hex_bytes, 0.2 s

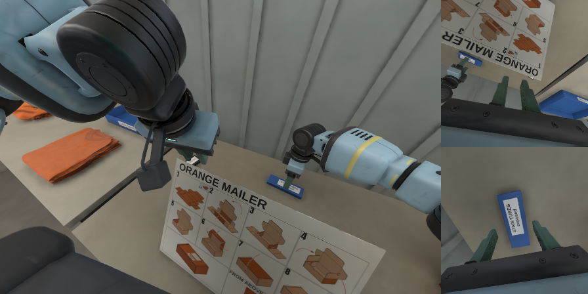R 275 474 369, 1 100 1, -54 1 -84, 70. L -51 213 223, 11 93 36, -96 0 29, 24. Base. Camera 533, 0 64 77, 100 0 0

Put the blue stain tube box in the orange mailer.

7B88129457F180A7F864A800800800800800800C70800800800
